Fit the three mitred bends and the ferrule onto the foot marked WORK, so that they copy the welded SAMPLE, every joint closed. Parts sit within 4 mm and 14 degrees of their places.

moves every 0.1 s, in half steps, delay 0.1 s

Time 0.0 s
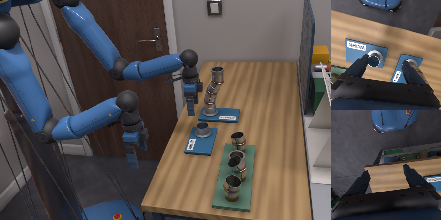C530 R458688499500600500522500598094e382653507 L512688576500600500522500598094e437642600

hold
R510496490501500498500 L495500514
R528492476501498496500 L486500535
R547488460502496491500 L480500557
R562484447505494486500 L474502578
R571482438505494484500 L470504587
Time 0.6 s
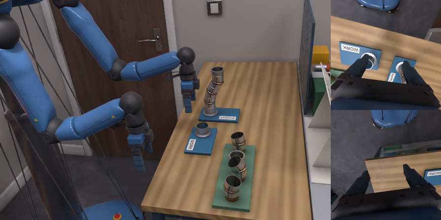C530 R467685490506600503519496598094e389652504 L508688588500600500522500598094e431646605

R572482437505494484500 L469504589
R572480437505492484500 L469504589
R572480437505492484500 L467502590
R571480438504492485500 L469500589
R570480440504494488500 L469496584
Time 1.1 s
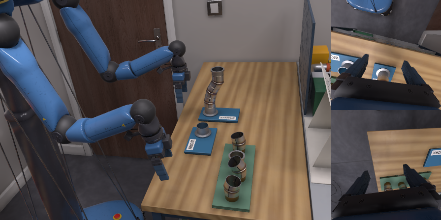C530 R486681474519598508512490599094e401648497 L500688610500600499522500598094e423649612

R559484447502496491500 L473494572
R544488461502496494500 L478496556
R525492476 L486498535
R510496490 L493498512
hold
